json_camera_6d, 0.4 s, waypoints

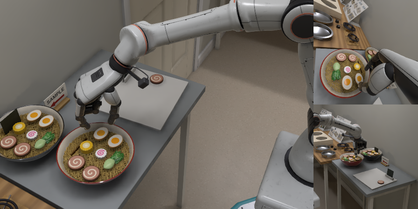R -174 52 1134, -1 72 69, -96 18 -20, 31, tips 21 30 177, 22 103 179, 9 61 105, -14 57 94, -30 55 85. Camera 955, -1 -72 -70
{"arm": {"position": [-0.174, 0.052, 1.134], "rotation": [0.269, 0.671, -0.691, -0.963, 0.180, -0.201], "gripper": 0.031, "thumb": [0.021, 0.030, 0.177], "index": [0.022, 0.103, 0.179], "middle": [0.009, 0.061, 0.105], "ring": [-0.014, 0.057, 0.094], "little": [-0.030, 0.055, 0.085]}}

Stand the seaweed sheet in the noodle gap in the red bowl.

{"arm": {"position": [-0.174, 0.052, 1.135], "rotation": [0.269, 0.671, -0.691, -0.963, 0.180, -0.201], "gripper": 0.128, "thumb": [0.022, -0.012, 0.177], "index": [0.031, 0.147, 0.178], "middle": [0.006, 0.137, 0.179], "ring": [-0.014, 0.058, 0.094], "little": [-0.030, 0.055, 0.085]}}
